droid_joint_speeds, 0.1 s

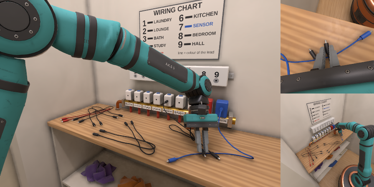R joints 33 18 96 -21 81 -50, 602 -451 38, -40 -17 -90, -39 92 0, 11. Camera 80 -456 366, 88 41 -25, 42 -91 -2

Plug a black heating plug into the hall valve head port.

[0.28, -0.54, 0.18, 0.96, -0.18, 0.04, 1.00]
